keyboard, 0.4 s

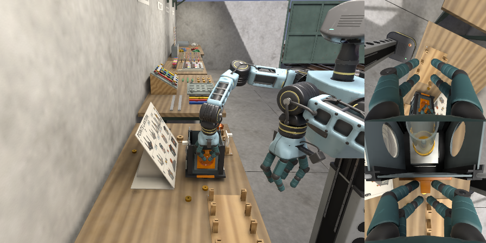R 104 532 885, 1 97 24, 100 0 -3, 22, tips 18 -19 130, 19 19 130, -19 10 131, -19 -11 131. L 257 380 508, 0 100 0, -94 0 -35, 22, tips 19 19 131, 19 -19 131, -19 -19 131, -19 19 131. Base. Camera 676, 0 39 92, 100 0 0

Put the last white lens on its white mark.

R> r9 w1 z14 thumb 0 -1 0 index 0 -1 0 middle 0 3 0 ring 0 -3 0
